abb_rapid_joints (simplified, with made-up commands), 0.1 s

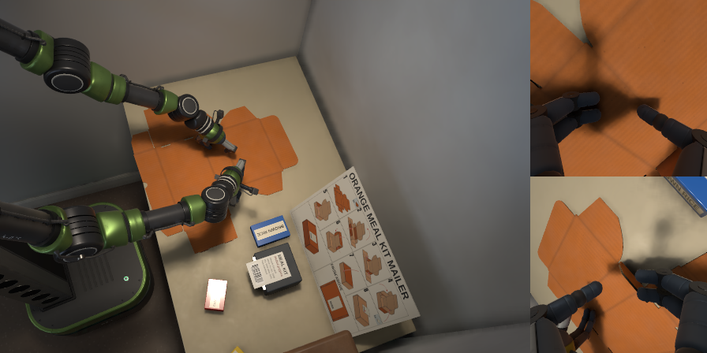R joints 1 12 61 67 -42 88, 630 -133 857, 34 20 -92, -60 -71 -37, 40, tips 0 -29 128, 12 28 130, -12 29 126. L joints -14 31 23 72 -23 81, 631 36 788, 20 -6 -98, 63 -76 17, 45, tips 0 32 129, 12 -31 132, -12 -29 130. Torso joints 786. Base. Camera 385 -585 2106, 24 33 -91, 91 -41 10
T_ROB_R: MoveAbsJ [0.7,12.4,60.8,66.5,-41.9,88.3], v10, fine, tool0;
T_ROB_R: g_MoveTo 40.1;
T_ROB_R: Set_thumb [0.0,-28.6,128.5];
T_ROB_R: Set_index [11.5,28.2,129.9];
T_ROB_R: Set_middle [-11.5,29.1,125.7];
T_ROB_L: MoveAbsJ [-14.1,30.8,23.0,72.4,-23.5,81.0], v10, fine, tool0;
T_ROB_L: g_MoveTo 44.7;
T_ROB_L: Set_thumb [0.0,31.5,129.2];
T_ROB_L: Set_index [11.5,-31.5,131.8];
T_ROB_L: Set_middle [-11.5,-29.0,130.3];
Set_torso [785.8];
Set_base [0.0,0.0,0.0];

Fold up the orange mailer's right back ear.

T_ROB_R: MoveAbsJ [-3.8,12.6,57.6,73.1,-36.4,83.7], v300, fine, tool0;
T_ROB_R: g_MoveTo 32.9;
T_ROB_R: Set_thumb [0.0,-23.6,127.5];
T_ROB_R: Set_index [11.5,24.2,129.9];
T_ROB_R: Set_middle [-11.5,27.8,130.3];
T_ROB_L: MoveAbsJ [-14.1,30.1,22.8,76.6,-23.2,76.6], v200, fine, tool0;
T_ROB_L: g_MoveTo 47.6;
T_ROB_L: Set_thumb [0.0,31.7,129.1];
T_ROB_L: Set_index [11.5,-30.5,130.8];
T_ROB_L: Set_middle [-11.5,-34.4,136.9];
Set_torso [784.4];
Set_base [0.0,0.1,0.0];
